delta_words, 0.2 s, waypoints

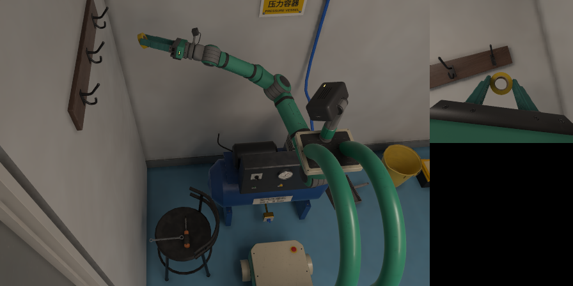R -265 962 1191, -98 -15 15, 7 43 90, 61. Camera 2543, 2 82 58, 100 -2 0

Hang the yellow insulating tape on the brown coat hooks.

R left 24 up 30 tipaway 2 tipleft 3 close 10
